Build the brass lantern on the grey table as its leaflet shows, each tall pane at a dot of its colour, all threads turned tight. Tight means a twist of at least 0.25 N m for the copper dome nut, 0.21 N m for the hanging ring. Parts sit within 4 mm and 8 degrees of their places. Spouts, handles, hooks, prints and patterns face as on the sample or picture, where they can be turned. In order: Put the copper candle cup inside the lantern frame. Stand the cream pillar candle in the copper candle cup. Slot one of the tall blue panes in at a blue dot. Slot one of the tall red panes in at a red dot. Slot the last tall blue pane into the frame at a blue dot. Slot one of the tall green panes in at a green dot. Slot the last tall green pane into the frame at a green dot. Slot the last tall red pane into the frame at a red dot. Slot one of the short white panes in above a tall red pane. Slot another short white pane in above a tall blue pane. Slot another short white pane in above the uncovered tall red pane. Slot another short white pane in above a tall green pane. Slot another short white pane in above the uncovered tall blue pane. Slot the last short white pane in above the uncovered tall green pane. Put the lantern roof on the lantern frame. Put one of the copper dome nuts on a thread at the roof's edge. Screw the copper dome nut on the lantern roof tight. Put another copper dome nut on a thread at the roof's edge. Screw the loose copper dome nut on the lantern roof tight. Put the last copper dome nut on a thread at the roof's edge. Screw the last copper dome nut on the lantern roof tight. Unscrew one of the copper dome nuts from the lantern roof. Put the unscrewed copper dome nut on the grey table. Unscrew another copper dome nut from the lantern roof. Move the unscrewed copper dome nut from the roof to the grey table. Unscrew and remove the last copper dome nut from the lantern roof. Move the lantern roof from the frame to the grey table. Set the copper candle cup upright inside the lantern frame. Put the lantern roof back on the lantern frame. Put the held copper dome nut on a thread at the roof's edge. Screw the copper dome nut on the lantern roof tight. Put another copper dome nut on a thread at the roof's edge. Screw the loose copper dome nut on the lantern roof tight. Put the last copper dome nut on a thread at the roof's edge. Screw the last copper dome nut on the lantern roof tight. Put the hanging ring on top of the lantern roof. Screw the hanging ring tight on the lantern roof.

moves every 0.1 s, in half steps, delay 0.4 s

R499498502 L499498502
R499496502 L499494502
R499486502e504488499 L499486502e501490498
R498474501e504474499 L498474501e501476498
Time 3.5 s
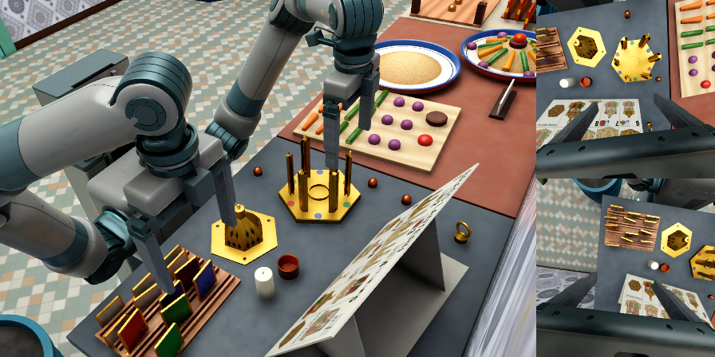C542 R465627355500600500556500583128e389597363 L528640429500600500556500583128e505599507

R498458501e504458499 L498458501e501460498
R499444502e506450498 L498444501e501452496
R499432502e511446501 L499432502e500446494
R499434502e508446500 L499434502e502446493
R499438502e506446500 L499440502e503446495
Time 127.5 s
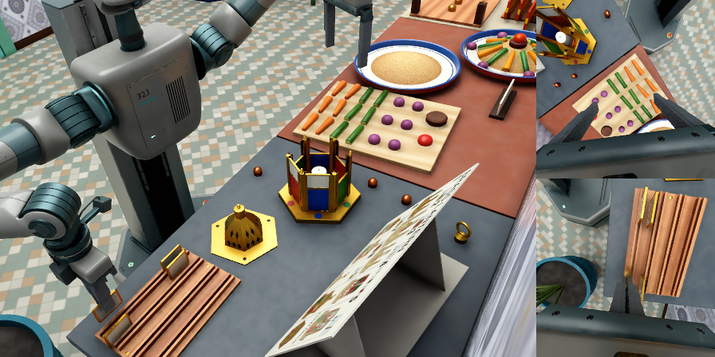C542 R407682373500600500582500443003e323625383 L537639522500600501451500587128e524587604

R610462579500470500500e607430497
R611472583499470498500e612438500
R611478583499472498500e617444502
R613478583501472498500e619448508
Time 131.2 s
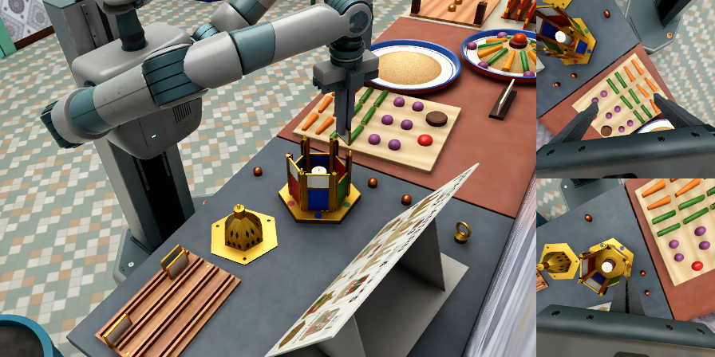C542 R529654460500600499591500541003e449598435 L537640522500600500451500587128e524587604

R498510501502500499500
R498524501
R498534501
R496538499
R496538499
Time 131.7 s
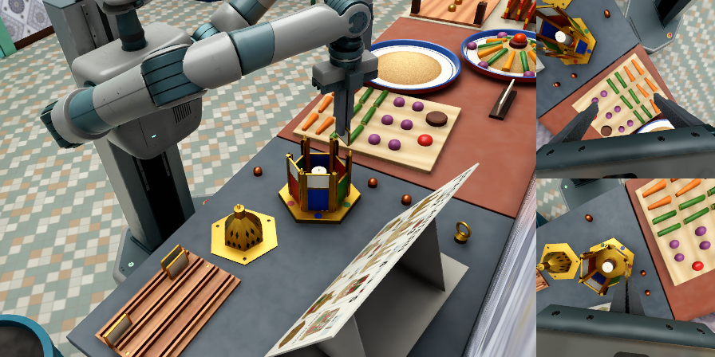C542 R529654459500600499591500541003e448598434 L537640522500600500451500587128e524587604

R496540501
R498542501
R498544501
R498540499
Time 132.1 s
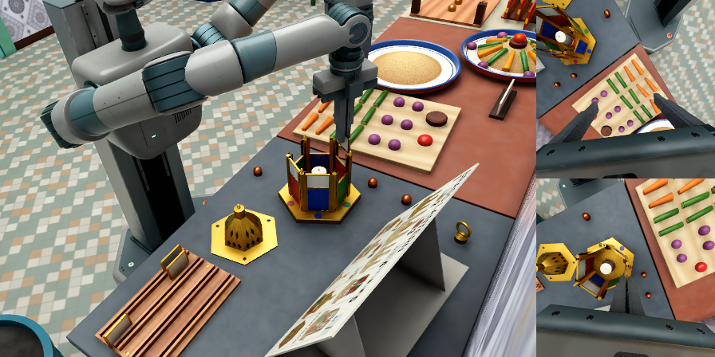C542 R529660459500600500591500541003e448600432 L537640522500600500451500587128e524587604

R496532499
hold
R496508501
hold
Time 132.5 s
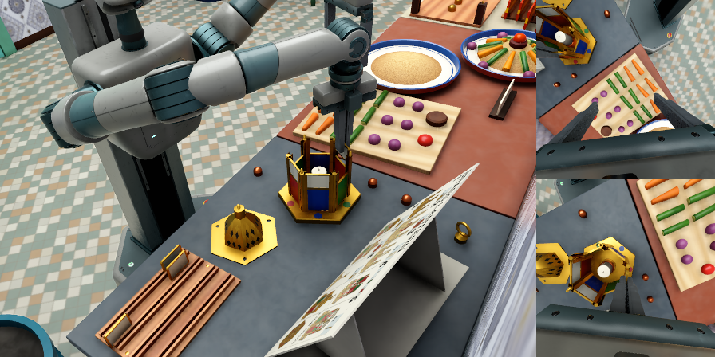C542 R529667459500600500591500541003e449603430 L537640522500600500451500587128e524587604

hold
hold
R498498499
R498498499500498500511
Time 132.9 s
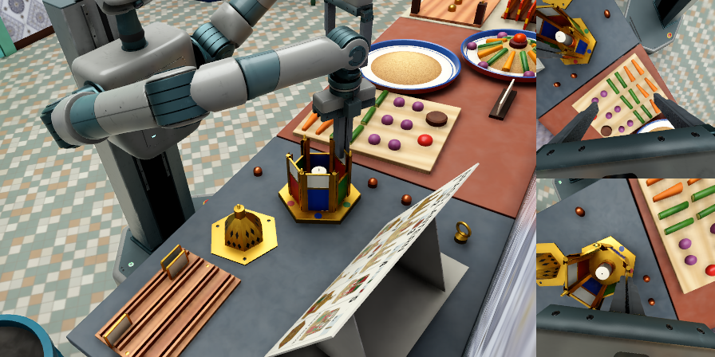C542 R529670459500600500591500541003e449605429 L537639522500600500451500587128e524587604

hold
hold
hold
R496486501
R496468499
